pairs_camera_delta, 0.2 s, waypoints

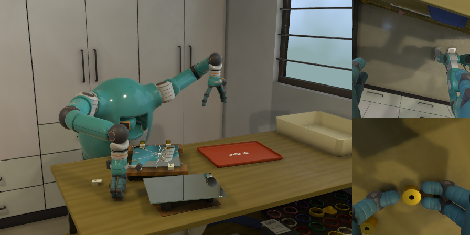R -204 285 1428, -1 97 24, -10 24 -96, 28, tips 0 -24 129, 12 21 131, -12 21 130. L 210 -87 2166, 0 96 26, -79 16 -59, 126, tips 0 75 145, 12 -74 147, -12 -74 147. Base. Camera 640, 0 -97 -26

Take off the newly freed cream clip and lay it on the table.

R: position x=+0 y=+0 z=+0 grip=+4 thumb thumb_x=+0 thumb_y=-2 thumb_z=+0 index index_x=+0 index_y=+2 index_z=+0 middle middle_x=+0 middle_y=+2 middle_z=+0 | L: position x=+0 y=+0 z=+0
